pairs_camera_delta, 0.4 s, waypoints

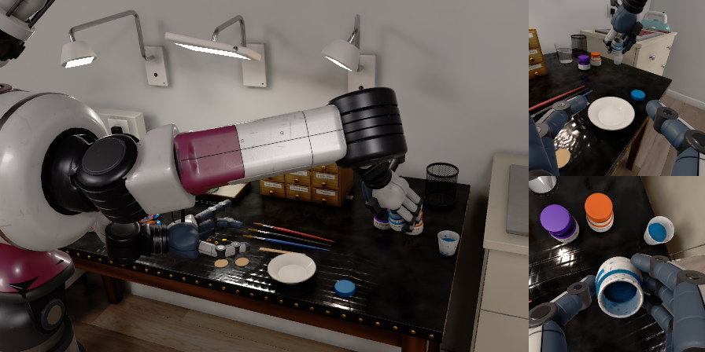R 299 93 1197, 44 60 67, 77 13 -63, 43, tips 0 -28 144, 23 24 146, 0 32 147, -23 23 145. L -55 126 1127, 98 -2 21, 20 43 -88, 66, tips 0 43 145, 23 -102 130, 0 -41 147, -23 -102 130. Camera 757, -7 -89 -46

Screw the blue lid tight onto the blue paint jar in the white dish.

R: position x=-140 y=+16 z=-25 rotation rx=-13.4 ry=-23.6 rz=-5.3 grip=-14 thumb thumb_x=+0 thumb_y=+16 thumb_z=-5 index index_x=+0 index_y=-6 index_z=-2 middle middle_x=+0 middle_y=-14 middle_z=-3 ring ring_x=+0 ring_y=-4 ring_z=-1 | L: position x=+0 y=+0 z=+0 grip=+1 thumb thumb_x=+0 thumb_y=+0 thumb_z=+0 index index_x=+0 index_y=-2 index_z=-1 middle middle_x=+0 middle_y=-1 middle_z=+0 ring ring_x=+0 ring_y=-2 ring_z=-1
